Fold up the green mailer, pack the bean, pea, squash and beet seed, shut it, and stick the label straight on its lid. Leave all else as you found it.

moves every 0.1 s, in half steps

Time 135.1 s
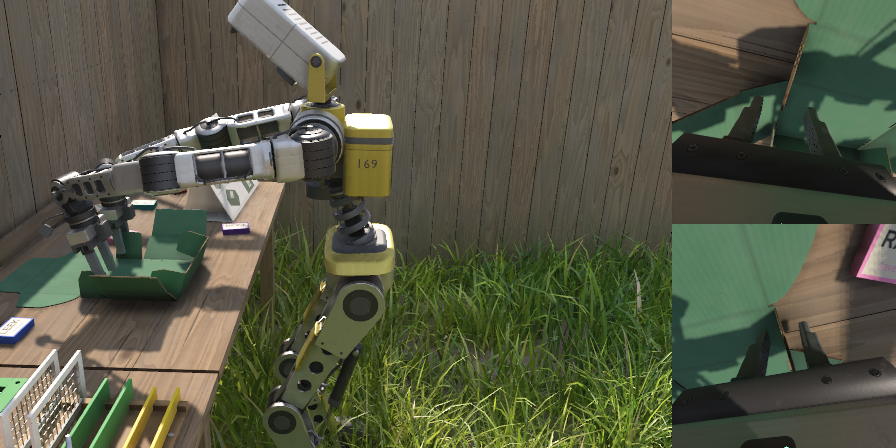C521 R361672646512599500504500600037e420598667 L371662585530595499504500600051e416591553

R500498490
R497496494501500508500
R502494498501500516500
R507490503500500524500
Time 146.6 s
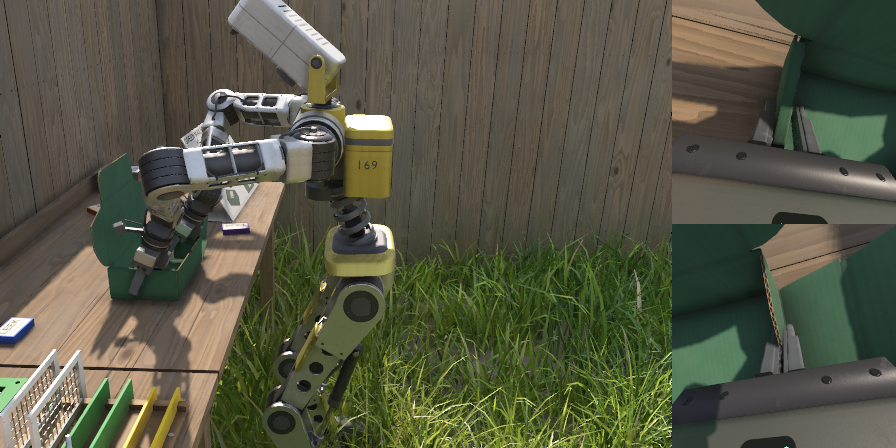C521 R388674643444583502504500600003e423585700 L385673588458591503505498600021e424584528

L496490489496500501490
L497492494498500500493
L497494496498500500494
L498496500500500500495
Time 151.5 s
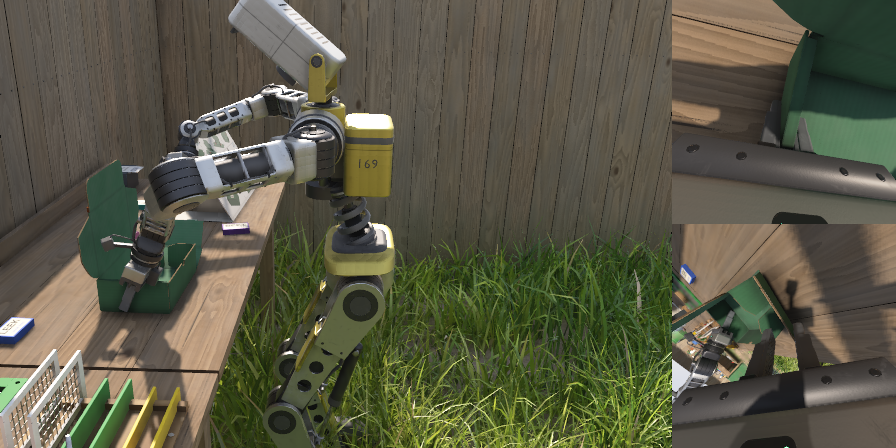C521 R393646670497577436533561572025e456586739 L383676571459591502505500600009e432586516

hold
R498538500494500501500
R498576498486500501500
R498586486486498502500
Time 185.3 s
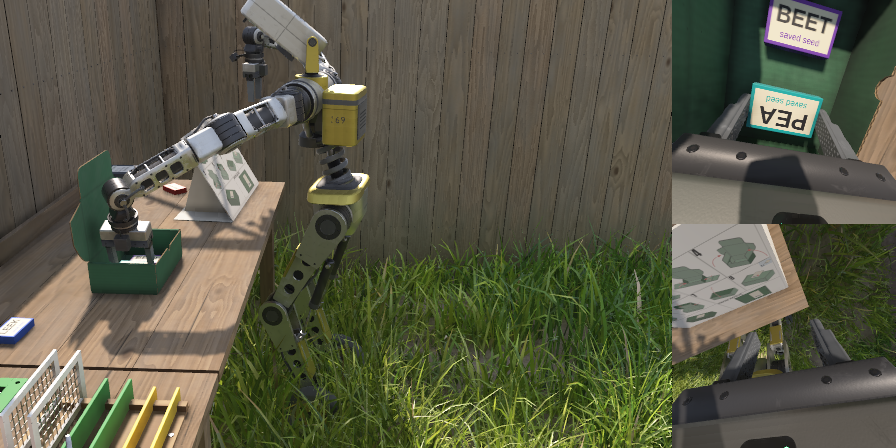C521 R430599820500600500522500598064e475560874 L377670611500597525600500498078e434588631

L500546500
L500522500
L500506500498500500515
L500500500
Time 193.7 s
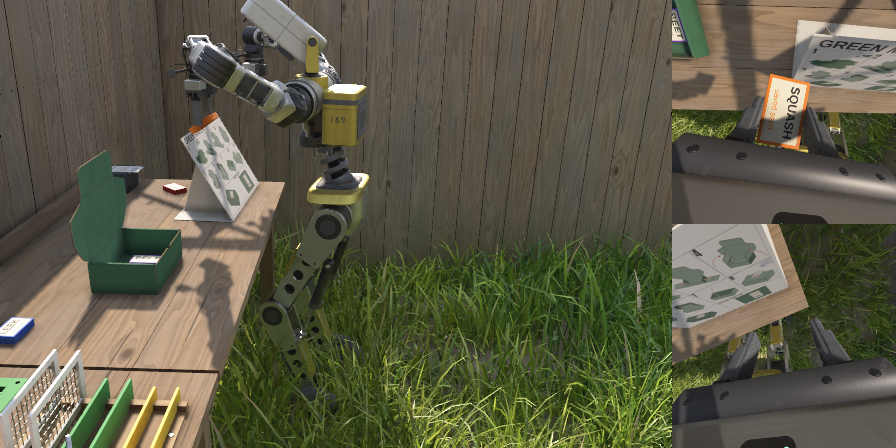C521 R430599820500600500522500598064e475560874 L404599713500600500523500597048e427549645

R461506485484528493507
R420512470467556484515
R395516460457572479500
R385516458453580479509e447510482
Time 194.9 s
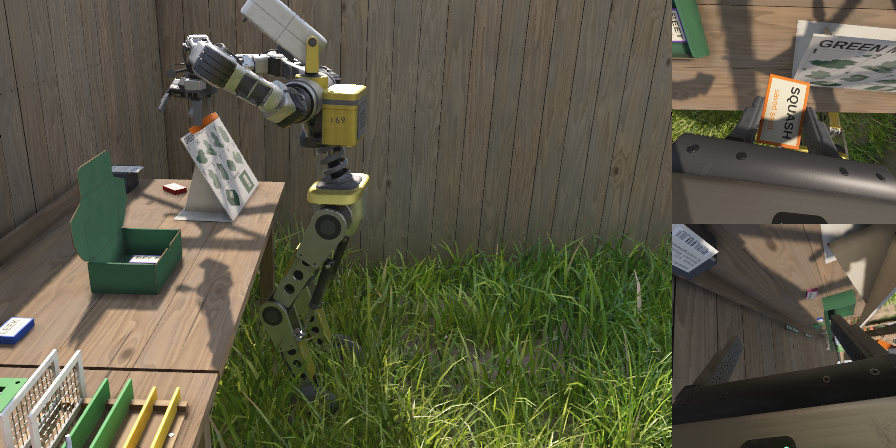C521 R363608798471564429594506468110e446571863 L404599713500600500523500597048e427549645

R453584491480532493500
R484600497
R498606498
R500608500
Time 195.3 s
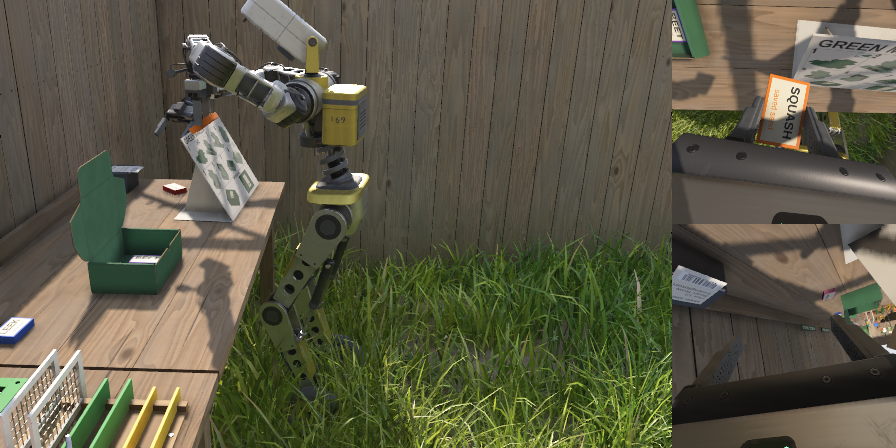C521 R357631797464559428589500455110e443583861 L404599713500600500523500597048e427549645

R500608500
R500606500e491554485
R500606500
R500606500
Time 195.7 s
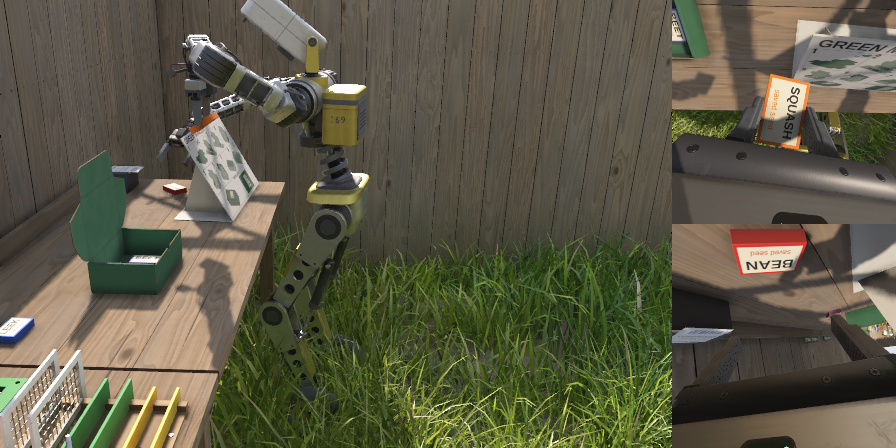C521 R357654797463559428589500455110e442596858 L404599713500600500523500597048e427549645

R500598500
R502582500
R502548500
R500516500
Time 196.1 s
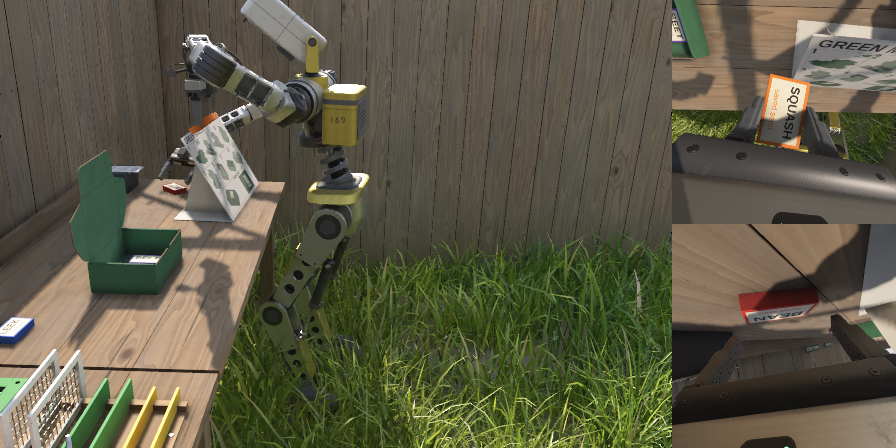C521 R357669797464559428589500455110e441607854 L404599713500600500523500597048e427549645

hold
hold
R502514502
R502528502
R502534500
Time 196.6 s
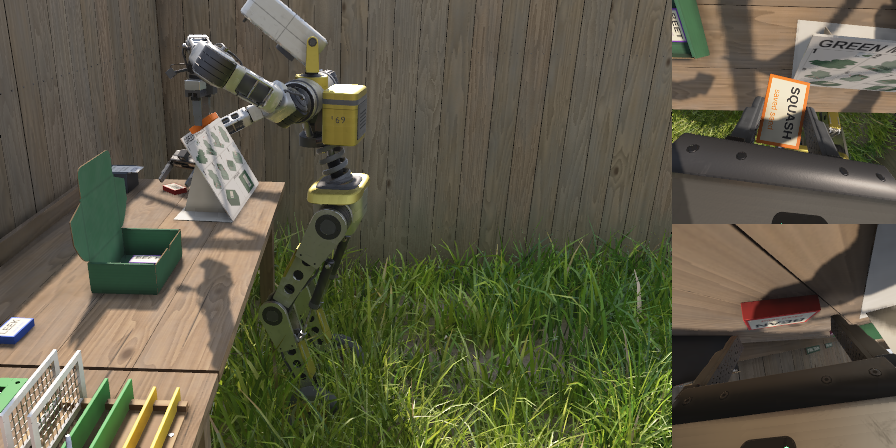C521 R357672797463559428589500454110e441609852 L404599713500600500523500597048e427549645

R500528500
R500518500
hold
hold
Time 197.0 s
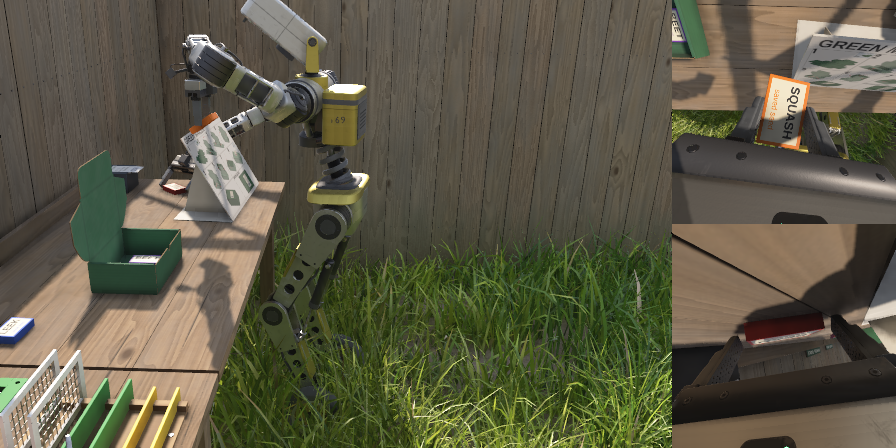C521 R357676797463559428589500454110e441611851 L404599713500600500523500597048e427549645

R500500500500500500466
hold
hold
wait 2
R500500500500500500497
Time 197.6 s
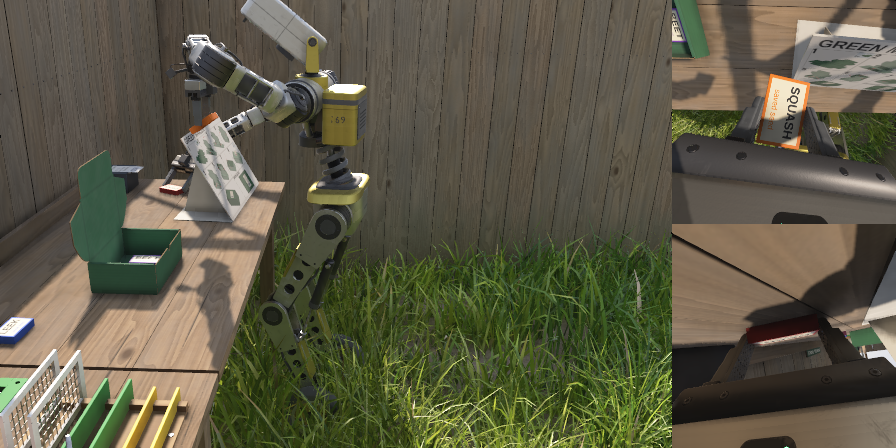C521 R357676797463559428589500454079e441611851 L404599713500600500523500597048e427549645

hold
hold
R517472517504502498500
R535446539508502495500
R557446566513502493500
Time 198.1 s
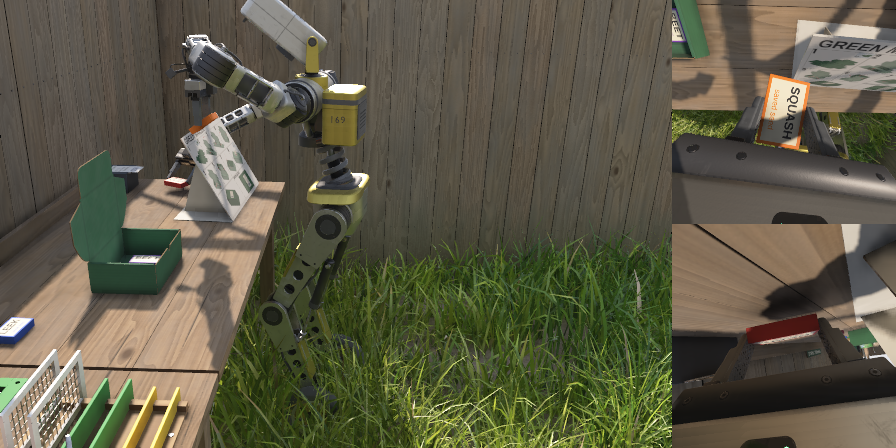C521 R362668803464563431588500453078e444606857 L404599713500600500523500597048e427549645

R574466581515504491500e557430570
R584474590517504489500
R586474592517504489500
R586474592519502489500
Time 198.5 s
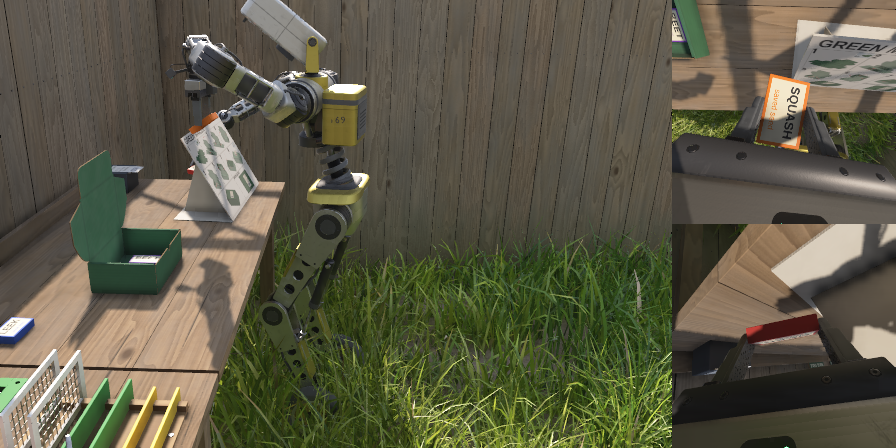C521 R380663822467574441587500450078e459591871 L404599713500600500523500597048e427549645

R586476592519502487500
R586476592517504487500
R586474592517504489500
R586474592519504489500
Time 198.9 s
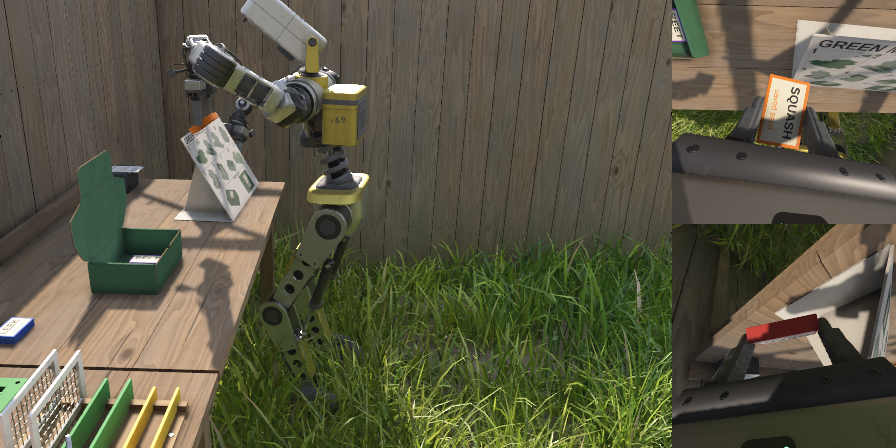C521 R399657842471583453585500448078e478584879 L404599713500600500523500597048e427549645

R586472592519504487500
R586464582519504487500
R584452566521504485500
R570434527521504485500
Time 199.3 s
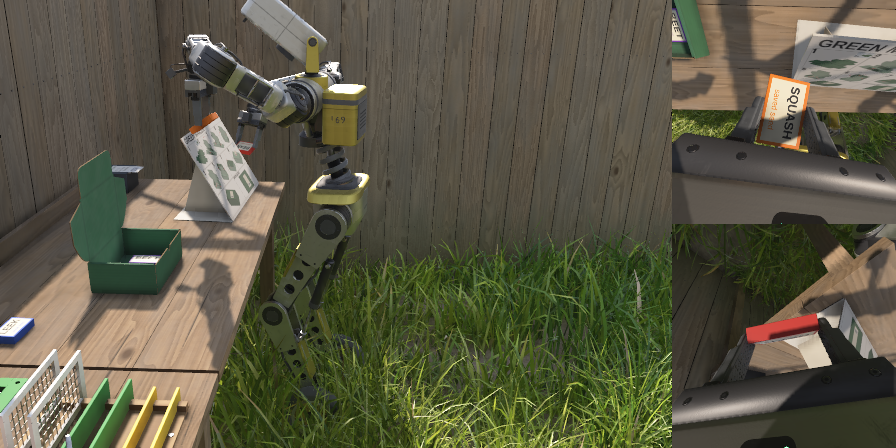C521 R415650856477591465584500445078e497583880 L404599713500600500523500597048e427549645

R551420486521504485500
R533418456519504485500
R522420441517502487500
R515420435515502489500
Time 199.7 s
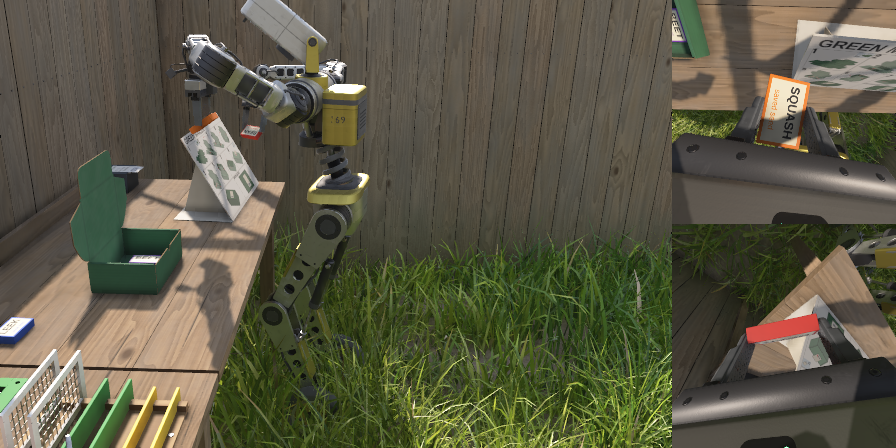C521 R424631847486597480582500443078e501581880 L404599713500600500523500597048e427549645

R515420433515504489500e454462499
R515422433513504489500e448454498
R515422433513502489500
R515422433513502489500
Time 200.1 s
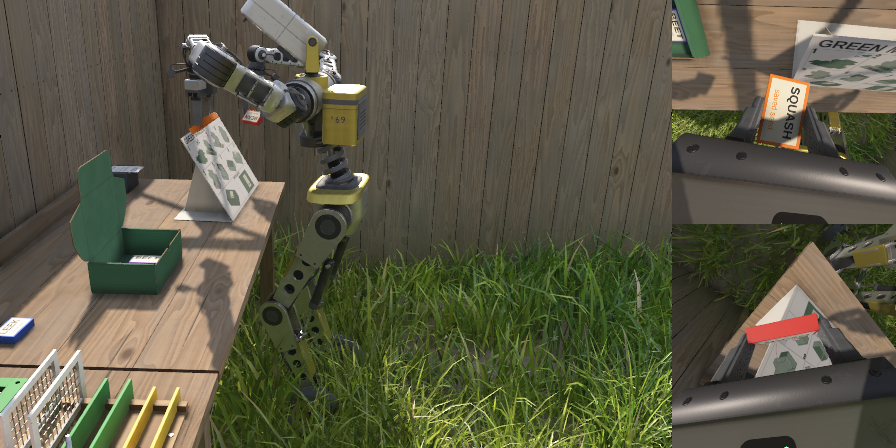C521 R427613832493599491580500441078e490572879 L404599713500600500523500597048e427549645

R515422433513504489500
R512428439513504489500
R512440449511502491500
R506464468
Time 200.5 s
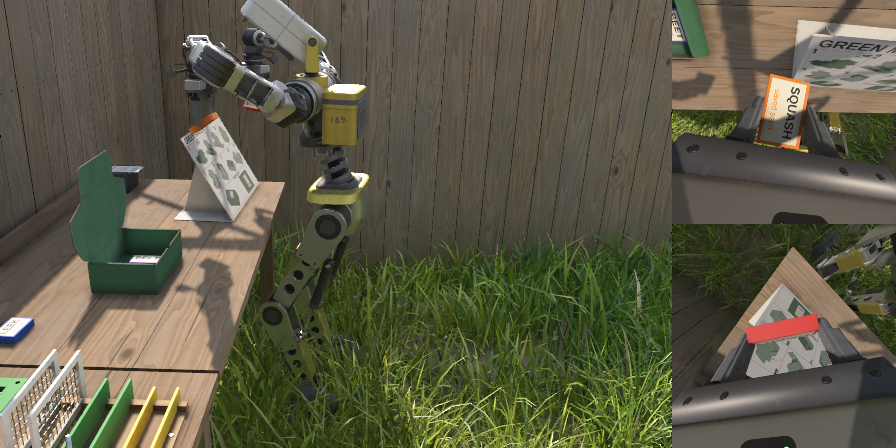C521 R429600821500600499579500439078e477560874 L404599713500600500523500597048e427549645

hold
R500500500500500500500
hold
hold
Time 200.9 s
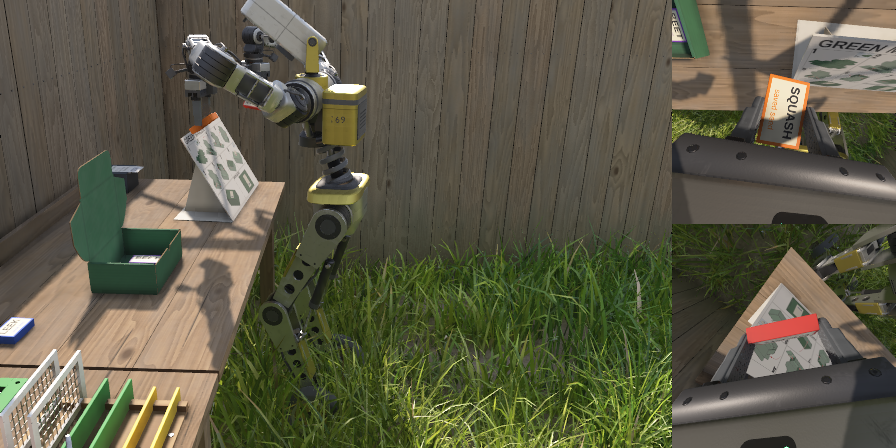C521 R430599820500600500579500439078e475558874 L404599713500600500523500597048e427549645

hold
B498500496
B496500489
B493500481
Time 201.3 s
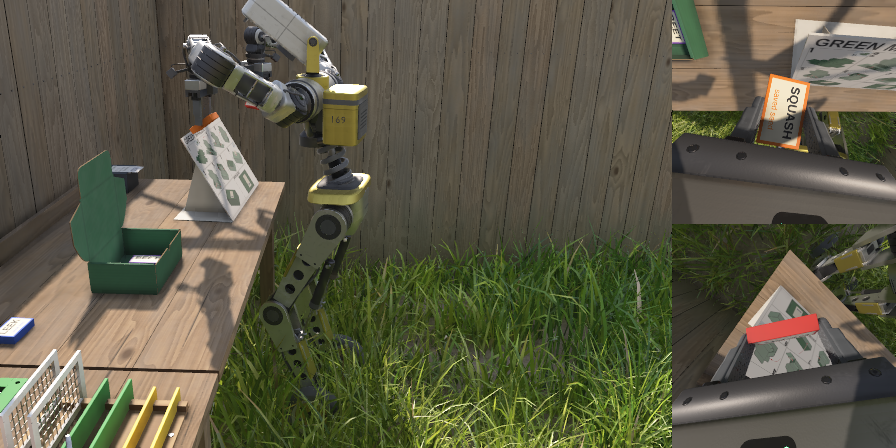C521 R432599821500600500578500437078e478558874 L404599714500600500525500597048e426549645

B490500473
B486500466
R502498500 B483501459
B481501452
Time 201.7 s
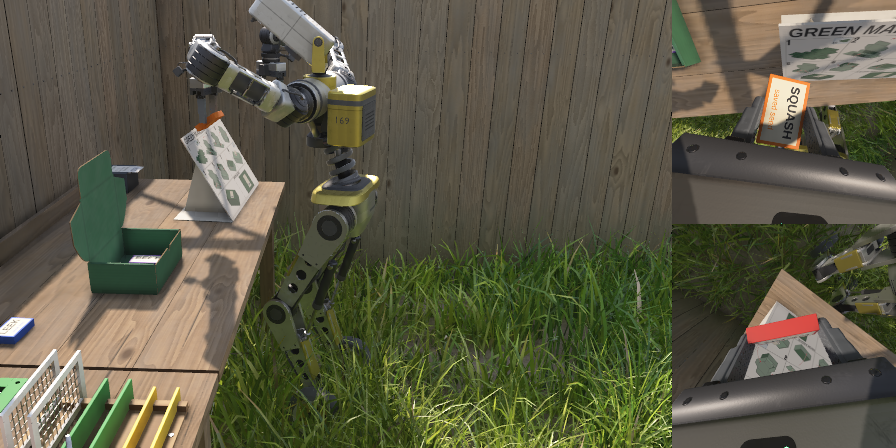C521 R447599825500600500570500429078e496558873 L407599723500600500536500593048e422549651

R502500500 B479501445
L500500502 B477501439
R502500502 B475502435
B473502430
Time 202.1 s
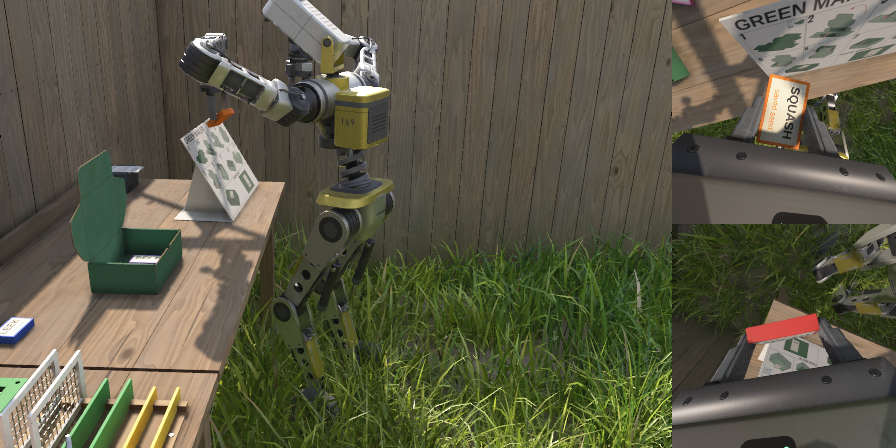C521 R472599830500600500556500417078e528558867 L414599736500600500553500585048e415549662

B471502426
B470502422
R502500499500502500500 B469502420
L500500500 B468502418
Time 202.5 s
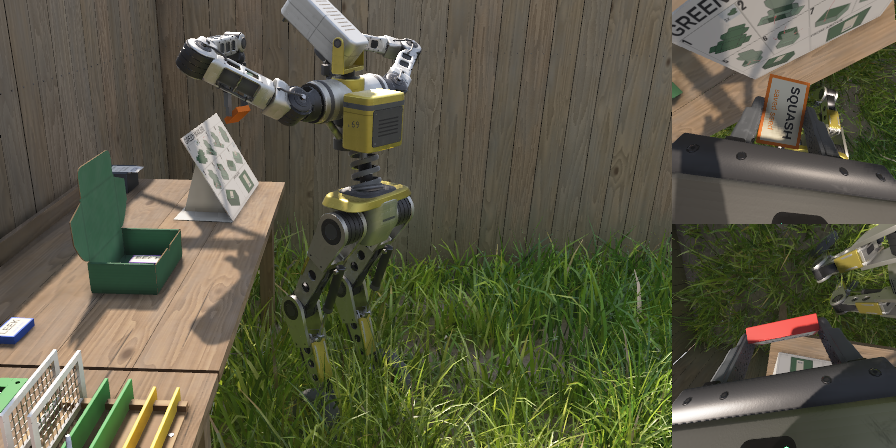C521 R504599828500600500534500406078e567559851 L425599750500600500571500570048e409549678

B468503417
B468503417
B468503417
B468502418
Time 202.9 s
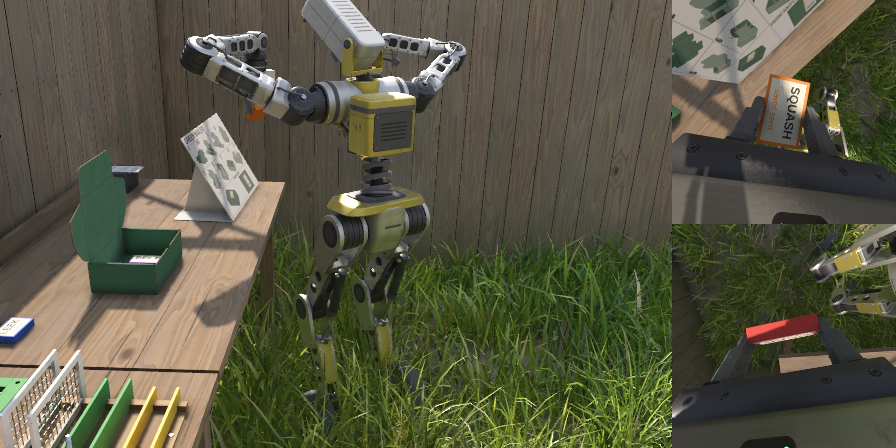C521 R537599817500600500509500400078e603559824 L441599762500600500587500550048e407549696

B469502420
B470502423
B472502426
B473502430
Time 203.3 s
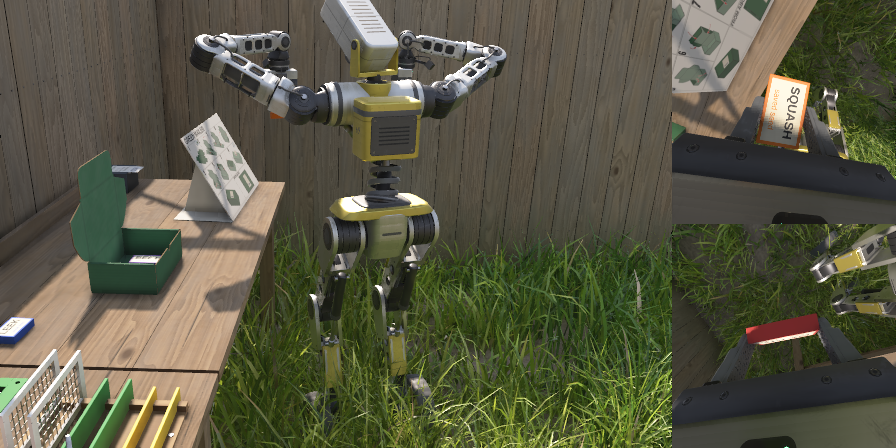C521 R560599803500600500489500401078e630559792 L456599768500600500595500531048e410549713

R499500502 B475502435
B477501440
B479501445
B481501452
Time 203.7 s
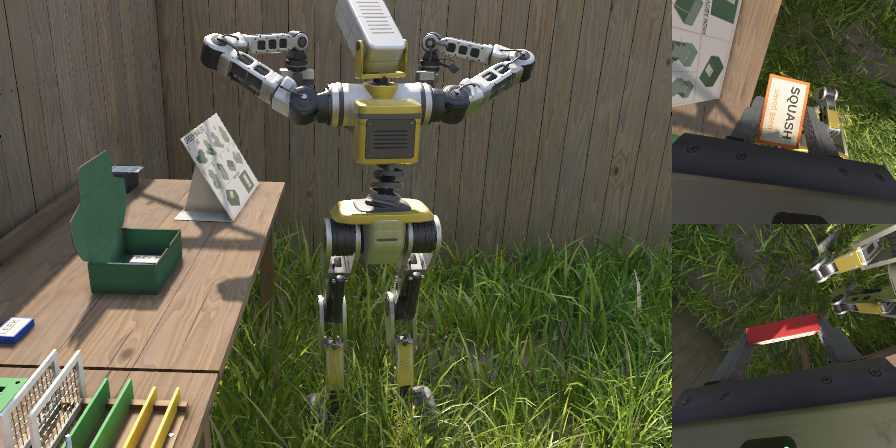C521 R579599786500600500470500404078e646559762 L470599772500600500599500513048e414549726

B484501459
R497498501 L498500499 B487500466
B490500473
B493500481
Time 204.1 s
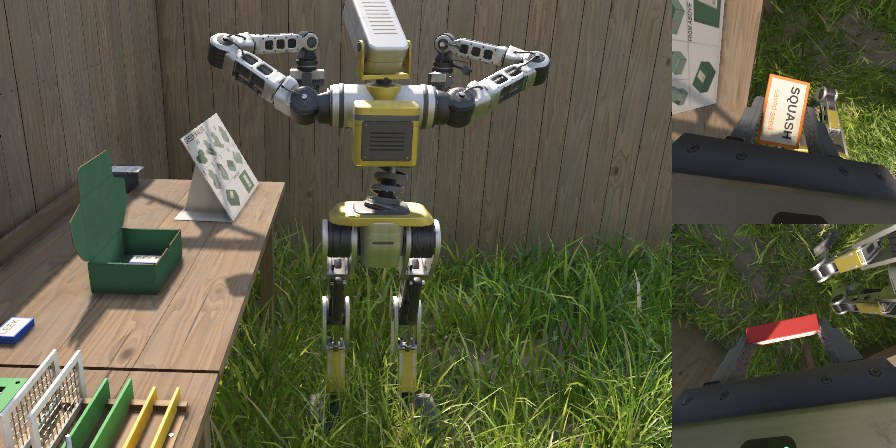C521 R589599774500600500460500409078e652558744 L479599772500600500600500502048e418549732

R500500500500498500500 B496500489
R497500501 L498500499 B497500497
B494500505
B487500513
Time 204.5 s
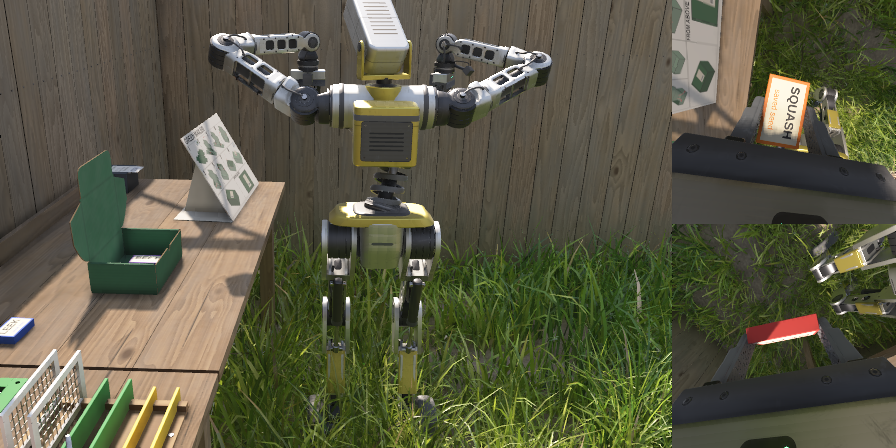C521 R589599773500600500460500408078e652558741 L479599771500600500600500501048e418549732

B478500521
L499498497 B469499528
B461499535
B454498542
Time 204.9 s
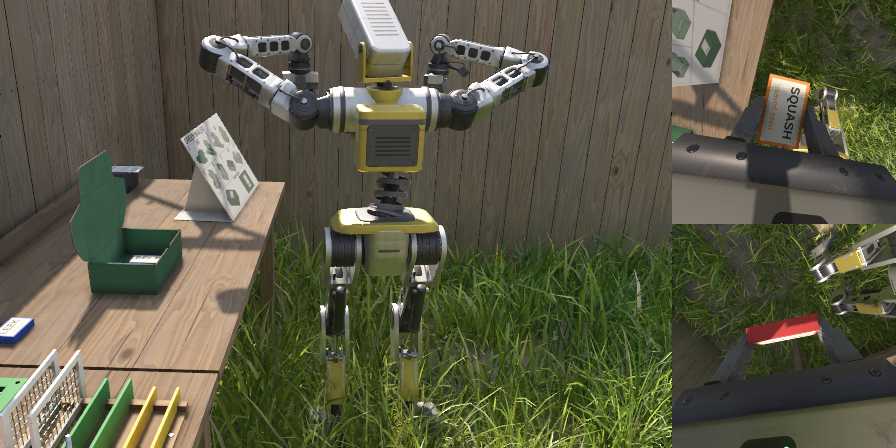C521 R582599762500600500469500405078e649558738 L473599750500600500599500511048e416549710

L499498497500498500500 B448498548
B442497553
R498500499 B438497557
L501500498 B434496561
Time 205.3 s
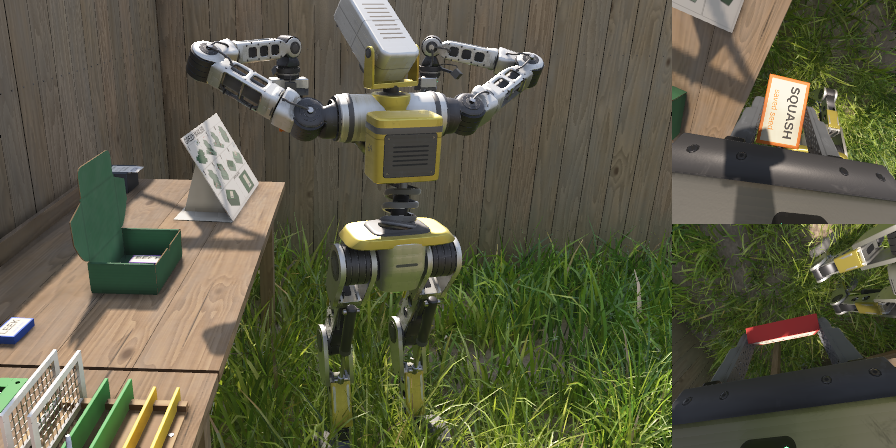C521 R572599743500600500485500401078e643558731 L466598713500600500596500528048e417549666

B432496564
L501500498 B430496565
B430496565
B430496564
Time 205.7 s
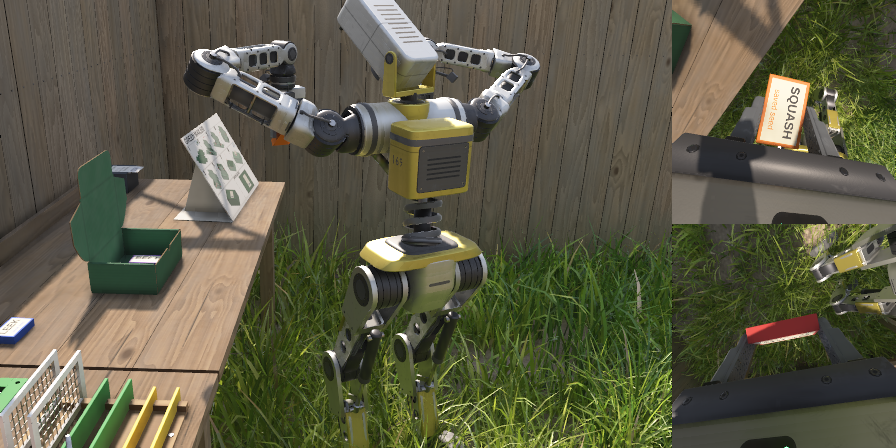C521 R565599719500600500505500400078e637558721 L467599669500600500589500546048e428549614

B432496563
B435496560
R501500501 B439496557
B444497553
